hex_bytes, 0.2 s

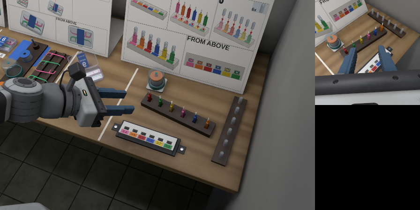R -97 560 368, 77 55 32, 42 -7 -90, 41. Base. Camera 741, -3 84 54, 100 3 0

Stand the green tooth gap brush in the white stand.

7F479D90695676C703C84800800800
